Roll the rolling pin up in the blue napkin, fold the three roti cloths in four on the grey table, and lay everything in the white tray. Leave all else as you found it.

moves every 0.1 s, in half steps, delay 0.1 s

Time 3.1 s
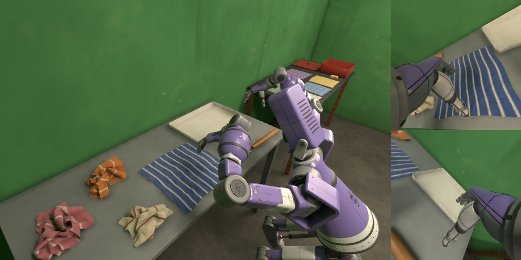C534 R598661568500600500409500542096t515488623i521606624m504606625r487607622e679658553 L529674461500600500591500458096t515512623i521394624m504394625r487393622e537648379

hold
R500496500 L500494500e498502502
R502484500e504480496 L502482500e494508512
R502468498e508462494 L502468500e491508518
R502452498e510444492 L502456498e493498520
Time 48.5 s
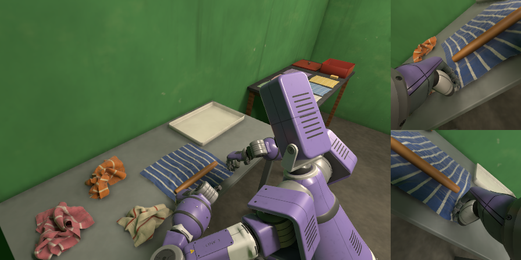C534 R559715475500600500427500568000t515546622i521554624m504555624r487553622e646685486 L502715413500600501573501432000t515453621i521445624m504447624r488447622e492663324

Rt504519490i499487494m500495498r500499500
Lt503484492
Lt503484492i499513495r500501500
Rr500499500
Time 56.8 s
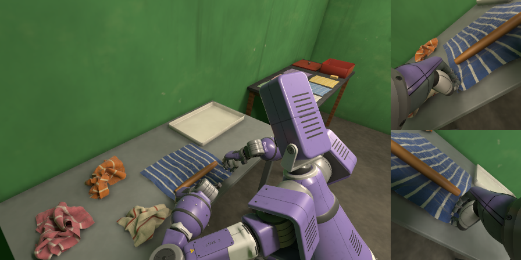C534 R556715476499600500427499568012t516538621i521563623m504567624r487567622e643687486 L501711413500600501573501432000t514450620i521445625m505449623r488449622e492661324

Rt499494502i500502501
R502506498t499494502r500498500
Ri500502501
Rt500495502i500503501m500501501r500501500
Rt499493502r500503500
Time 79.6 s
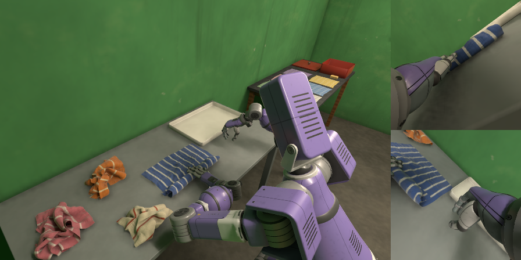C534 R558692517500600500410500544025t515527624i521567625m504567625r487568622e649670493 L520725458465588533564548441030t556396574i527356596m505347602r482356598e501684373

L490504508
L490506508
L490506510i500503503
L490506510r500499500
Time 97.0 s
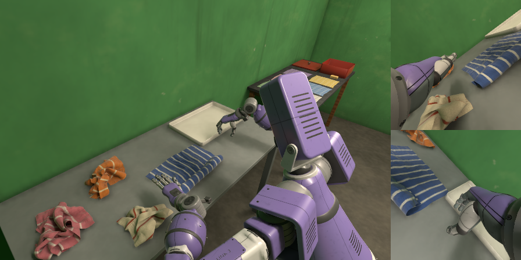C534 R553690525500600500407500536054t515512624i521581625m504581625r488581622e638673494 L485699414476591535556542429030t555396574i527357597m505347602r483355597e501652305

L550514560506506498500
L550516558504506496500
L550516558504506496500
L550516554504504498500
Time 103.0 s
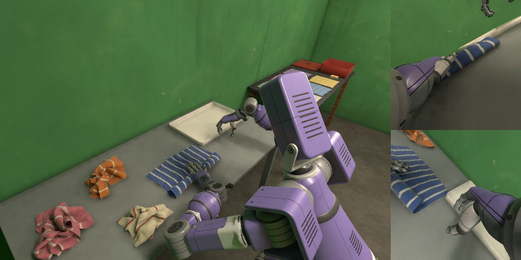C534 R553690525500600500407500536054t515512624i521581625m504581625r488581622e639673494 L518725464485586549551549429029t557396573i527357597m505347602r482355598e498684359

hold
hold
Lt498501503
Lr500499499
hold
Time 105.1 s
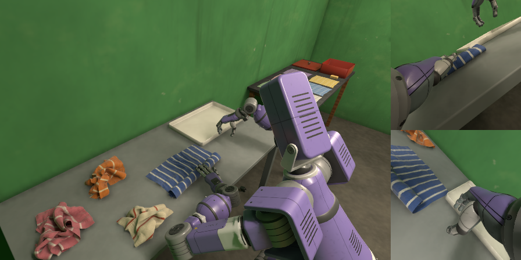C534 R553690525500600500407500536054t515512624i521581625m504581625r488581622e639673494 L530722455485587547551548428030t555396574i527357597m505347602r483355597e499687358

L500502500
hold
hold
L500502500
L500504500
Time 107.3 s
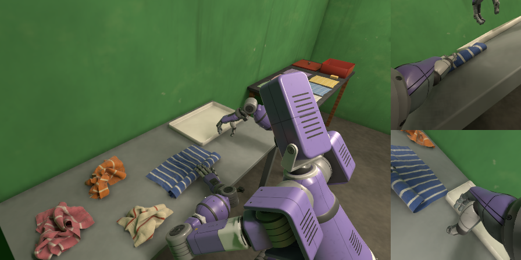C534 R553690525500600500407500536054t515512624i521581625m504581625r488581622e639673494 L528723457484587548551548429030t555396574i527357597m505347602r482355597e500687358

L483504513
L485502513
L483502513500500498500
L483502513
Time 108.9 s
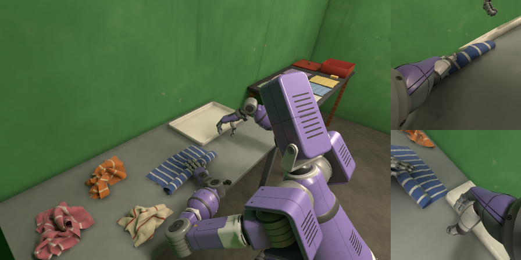C534 R553690525500600500407500536054t515512624i521581625m504581625r488581622e639673494 L515724468485587548551548429030t555396574i527357597m505347602r482355597e498685361

L486504511r500501501
L485506513r500500499
L485504513r499498496
L483504513r499498495
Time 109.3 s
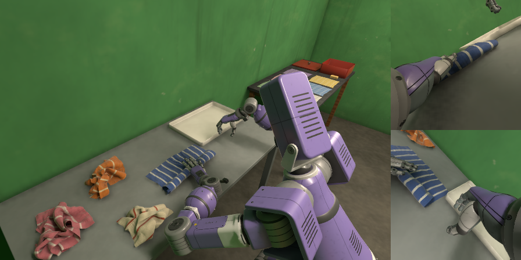C534 R553690525500600500407500536054t515512624i521581625m504581625r488581622e639673494 L512724470485587548551548429030t555396574i527357597m505347602r483357600e498684362

L485504513r499497494
L483502513r499497493
L485502513r500499500
L483504513r501502504
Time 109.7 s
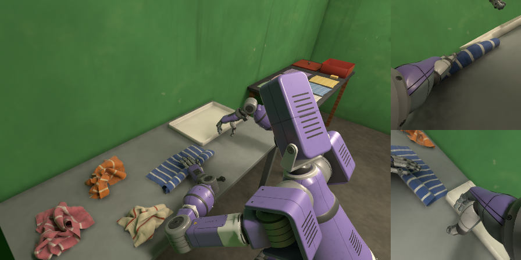C534 R553690525500600500407500536054t515512624i521581625m504581625r488581622e639673494 L509725473486587548552548429030t556396574i527357597m505347602r482354594e498684364

L485504513r501502504
L483504513t500500501
L486504511
L488504510
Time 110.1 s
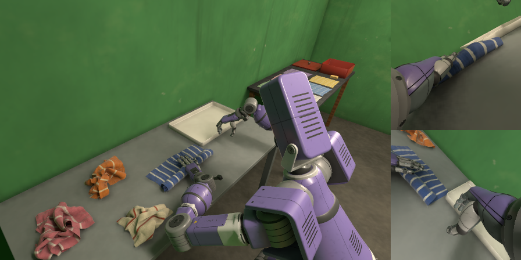C534 R553690525500600500407500536054t515512624i521581625m504581625r488581622e639673494 L506725476486587548552548429029t556396573i527357597m505347602r482355597e498683365

L494504506t499501502
L496504504t499501503
Lt499501503
hold
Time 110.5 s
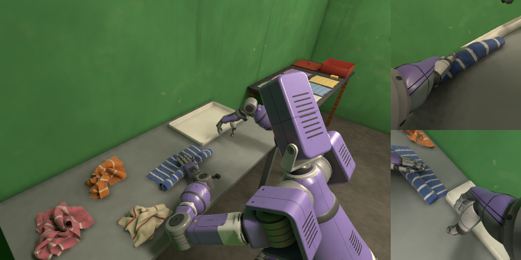C534 R553690525500600500407500536054t515512624i521581625m504581625r488581622e639673494 L504725477486586548552548429029t556396573i527357597m505347602r482355597e498683366

hold
Lt500501502
hold
L500500498
L500494498t501501502
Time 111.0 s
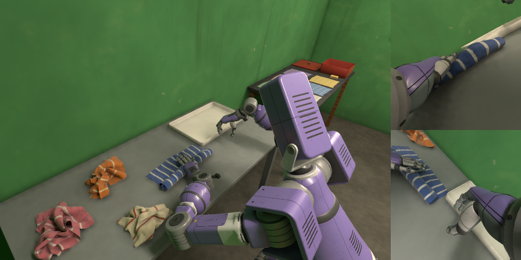C534 R553690525500600500407500536054t515512624i521581625m504581625r488581622e639673494 L504725477486586548552548429030t556396575i527357597m505347602r482355597e498683366

L502486498
L506480496498500502500
L516482489t499499499
L529486477t500499498
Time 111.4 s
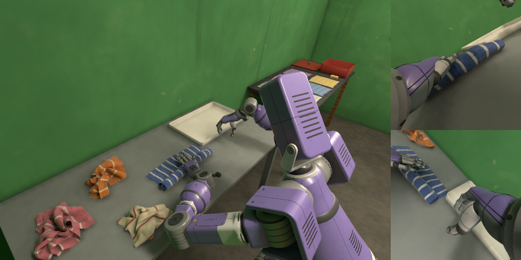C534 R553690525500600500407500536054t515512624i521581625m504581625r488581622e639673494 L505722477485587547551547429031t557398576i527357597m505347602r482355597e498682366

L547490464t499499498e499504484
L558492456t499499499e501508484
L556496460e503510486
L541500470
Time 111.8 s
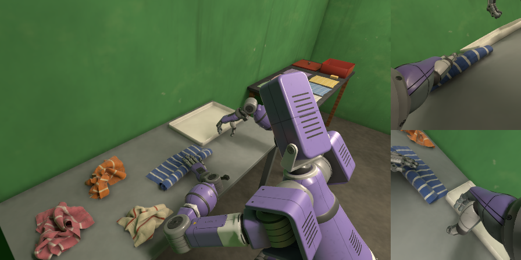C534 R553690525500600500407500536054t515512624i521581625m504581625r488581622e639673494 L514720469485587547552547429030t556396574i527357597m505347602r482355597e497683363

L523504483
L510512492
L502514498
L500514500
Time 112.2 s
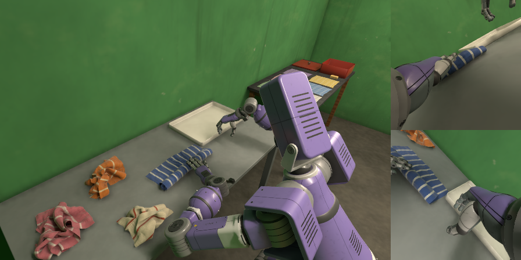C534 R553690525500600500407500536054t515512624i521581625m504581625r488581622e639673494 L519721466485587547551547429030t556396574i527357597m505347602r482355597e498685361

L500510500
hold
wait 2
L500502500
L500504500r500501501
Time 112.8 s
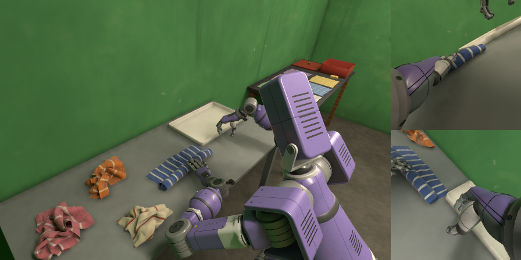C534 R553690525500600500407500536054t515512624i521581625m504581625r488581622e639673494 L519722466485587547551547429030t556396574i527357597m505347602r482355597e499686361

L500506500
L500508500
L500508500
L500498500
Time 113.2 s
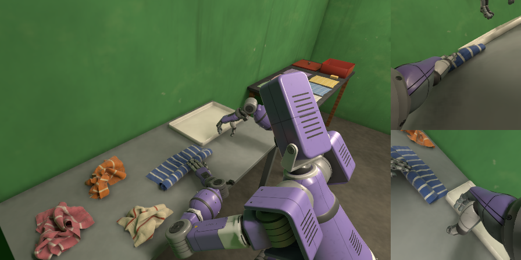C534 R553690525500600500407500536054t515512624i521581625m504581625r488581622e639673494 L519723466485587547551548429030t556396574i527357597m505347602r483354596e499686361

Lr500503504
Lm499501501r500504504
hold
Lr500503503
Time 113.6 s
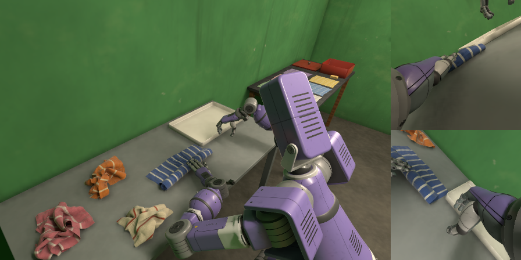C534 R553690525500600500407500536054t515512624i521581625m504581625r488581622e639673494 L519723466485587547551548429029t556396574i527357597m505347602r483354597e499686361

L500502500
hold
L498502502r499503504
L496504504
L492504508
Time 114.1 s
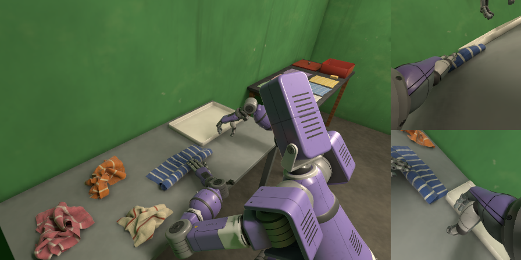C534 R553690525500600500407500536054t515512624i521581625m504581625r488581622e639673494 L519723466485587547551548429029t556396574i527357597m504347602r483355597e499686361

L488504510500500498500
L485502513
L483504513
L483504513r500504505
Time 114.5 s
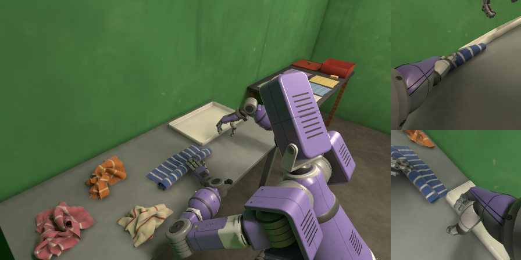C534 R553690525500600500407500536054t515512624i521581625m504581625r488581622e639673494 L516723468485587548551548429029t556396574i527357597m504347602r482354597e499686361

L483504513
L485502513
L485502513r500504504
L483504513r500503503
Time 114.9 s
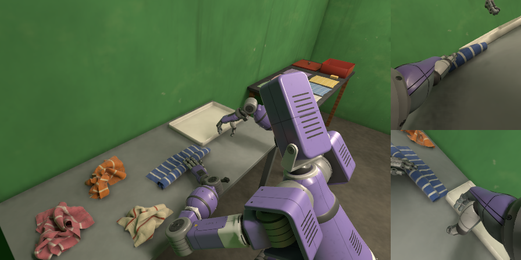C534 R553690525500600500407500536054t515512624i521581625m504581625r488581622e639673494 L513723471485587548551548429029t556396574i527357597m504347602r482355598e499685362

L483504515r500503503
L485502513
L485502513r500502502
L483502513
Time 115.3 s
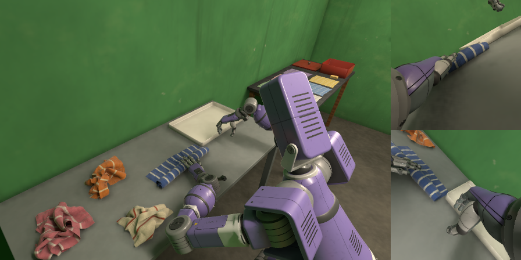C534 R553690525500600500407500536054t515512624i521581625m504581625r488581622e639673494 L510724473485587547551548429029t556396574i527357597m504347602r482356599e499685364

L483502513r501501501
L485502513r501501500
L485502513r501500499
L485502513r500499499
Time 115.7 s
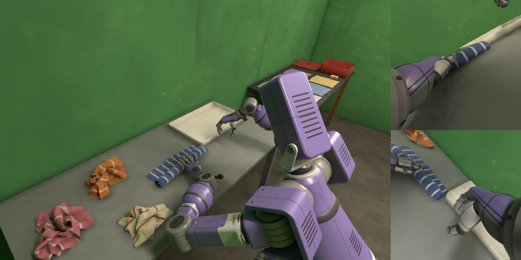C534 R553690525500600500407500536054t515512624i521581625m504581625r488581622e639673494 L507724476486587547552547429029t556396574i527357597m504347602r483358600e499684365

L483502515r499498499
L483502513r499498499
L483504513r500499499
L485504513
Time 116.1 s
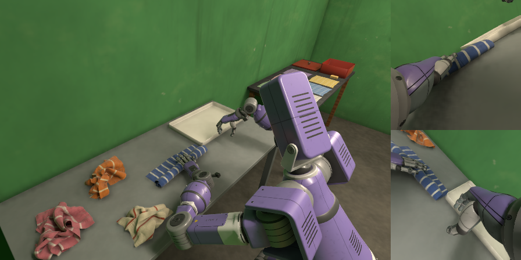C534 R553690525500600500407500536054t515512624i521581625m504581625r488581622e639673494 L504725479486587547552547429029t556396574i527357597m504347602r482356598e499684367

L485504513
L485504513
L483504513
L483506513
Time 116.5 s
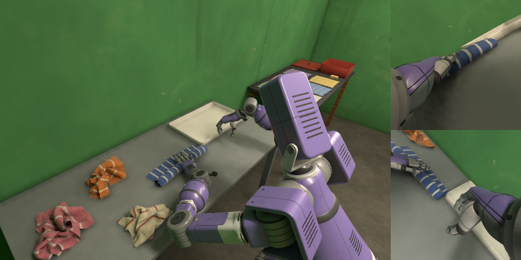C534 R553690525500600500407500536054t515512624i521581625m504581625r488581622e639673494 L500725482486587547552548429029t556396574i527357597m504347602r483355598e500684369

L485506513500500500500
L485506513t499501502
L483506513
L483506513t499501503
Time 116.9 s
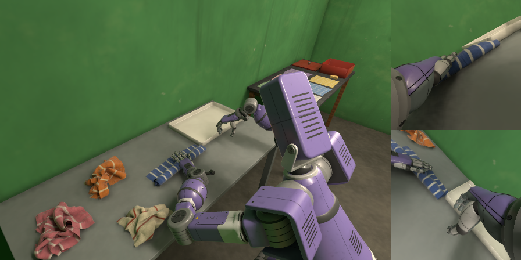C534 R553690525500600500407500536054t515512624i521581625m504581625r488581622e639673494 L497725484486586548551548429029t556395573i527357597m504347602r483355598e500684371

L484506511
L486508511
L488508510t500502503
L490508508t500502503
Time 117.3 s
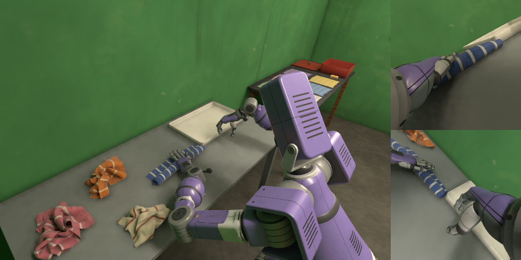C534 R553690525500600500407500536054t515512624i521581625m504581625r488581622e639673494 L494725487486586549551548429029t556396573i527357597m504347602r483355598e500683373

L492508506t500502503
Lt499502503
hold
hold
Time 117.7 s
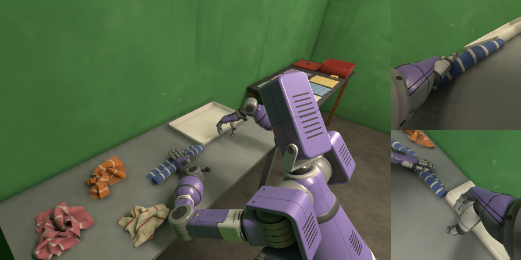C534 R553690525500600500407500536054t515512624i521581625m504581625r488581622e639673494 L493724488486586549552548429029t556396574i527357597m504347602r483355598e500682374

Lt500501503
hold
hold
hold
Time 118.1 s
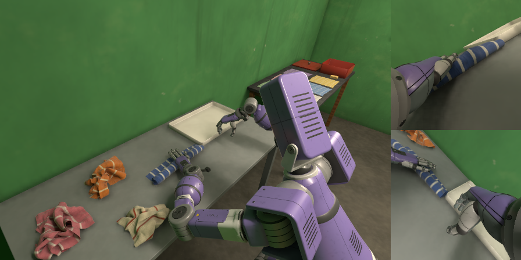C534 R553690525500600500407500536054t515512624i521581625m504581625r488581622e639673494 L493724488486586549551548429030t556396575i527357597m504347602r483355598e500682374

L500506498t500502502
L500500498t501502502
L500492498496500502500t500501502
L504486498t500500501
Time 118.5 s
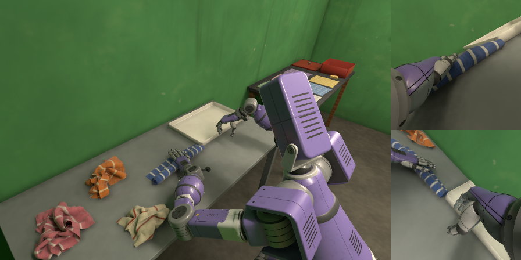C534 R553690525500600500407500536054t515512624i521581625m504581625r488581622e639673494 L493724488486587548552548429031t556397576i527357597m504347602r483355598e500682374

L510484492
L517486487t500499498
L529490475t500499498
L543492464e493504474
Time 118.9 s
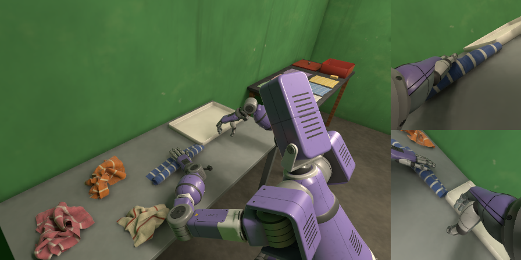C534 R553690525500600500407500536054t515512624i521581625m504581625r488581622e639673494 L495721486485587547551547428030t556397576i527357597m504347602r483355598e499681373

L552494456e495506472
L552494456e497508474
L539498468
L527502477
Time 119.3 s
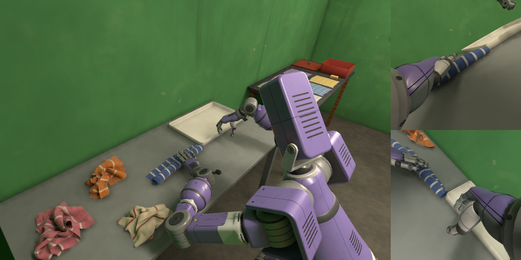C534 R553690525500600500407500536054t515512624i521581625m504581625r488581622e639673494 L505720478485587547551548428030t556396575i527357597m504347602r483355598e498682367

L514506489
L506512494
L502514498
L500514500
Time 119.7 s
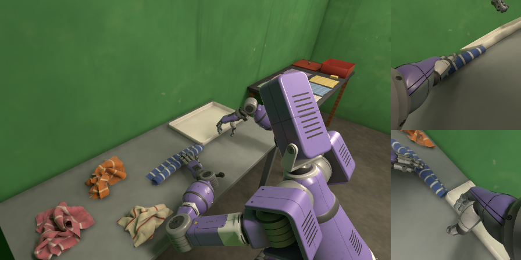C534 R553690525500600500407500536054t515512624i521581625m504581625r488581622e639673494 L508721475485587547551547428030t556396575i527357597m504347602r483355598e499684365

L500508500
hold
hold
hold
L500502500
